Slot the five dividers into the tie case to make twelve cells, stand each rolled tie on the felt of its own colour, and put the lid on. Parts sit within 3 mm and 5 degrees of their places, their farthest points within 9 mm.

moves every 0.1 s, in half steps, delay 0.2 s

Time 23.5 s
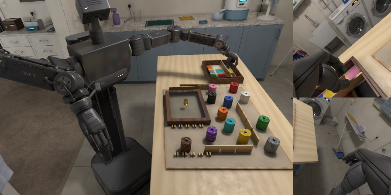C536 R457612350500600500565500424080t513490603i518589604m503590605r489590602l476588586e370553385 L630653529500600498400500504017t512475605i520446606m505446606r492466554l482467549e538599558

L475500338500500500500r500501501
L475500338
L475500338
L475500338
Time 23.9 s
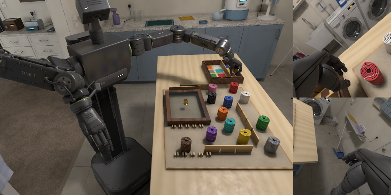C536 R457612350500600500565500424080t513490603i518589604m503590605r489590602l476588586e370553385 L627652505500600498400500504017t512476605i520446606m505446606r492466555l483467550e543598550

L475500338500500500500
L475500338
L475500338e535492388
L475500338e531492384
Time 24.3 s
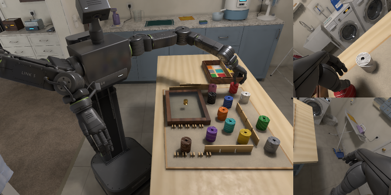C536 R457612350500600500565500424080t513490603i518589604m503590605r489590602l476588586e370553385 L624652483500600499400500504017t512476605i520446606m505446606r492466555l483467550e548597541

L475500338e526490375
L475498338500498500500
L475498338
L475500338
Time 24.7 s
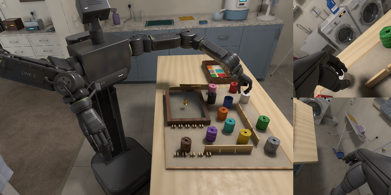C536 R457612350500600500565500424080t513490603i518589604m503590605r489590602l476588586e369553385 L620652456499600499400499504017t512476605i520446606m505446606r492466555l483467550e554596519

L475504343
L476512353
L479518375
L484526409
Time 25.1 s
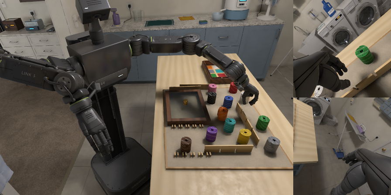C536 R457612350500600500565500424080t513490603i518589604m503590605r489590602l476588586e369553385 L617652432499600499400499503017t512475605i520446606m505446606r492466555l483467550e553597497

L489528442
L493522471
L496514487501500499500
hold
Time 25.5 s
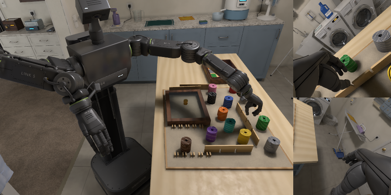C536 R457612350500600500565500424080t513490603i518589604m503590605r489590602l476588586e369553385 L615656420499600499400499503017t512475605i520446606m505446606r492466555l483467550e550600484

hold
hold
hold
hold
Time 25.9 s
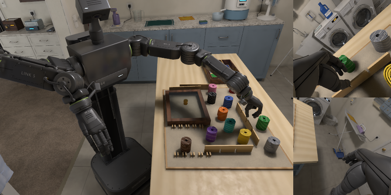C536 R457612350500600500565500424080t513490603i518589604m503590605r489590602l476588586e369553385 L615657419499600500400499503017t512475605i520446606m505446606r492466555l483467550e549601483

hold
L498500504
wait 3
L500500503
hold
hold
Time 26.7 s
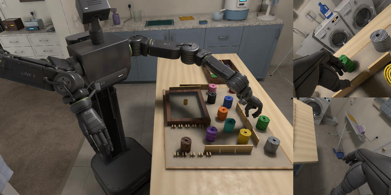C536 R457612350500600500565500424080t513490603i518589604m503590605r489590602l476588586e369553385 L615657419500600500400500503017t512475605i520446606m505446606r492466555l483467550e549601483

L497518503
L496536504
L494556503
L494564503t500496500i500504500m500503500
L496560501t500494500i500506500m500506500e491522487
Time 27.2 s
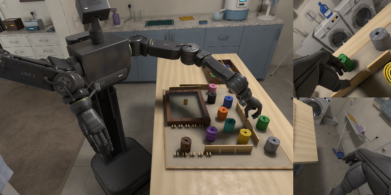C536 R457612350500600500565500424080t513490603i518589604m503590605r489590602l476588586e369553385 L615660420500600500400500503017t512475605i520446606m505446606r492466555l483467550e549603483

L497548503t500494500i500506500
Lt500494500i500507500m500506500
Lt500494500i500507500m500506500
L499506501t500494499m500506499
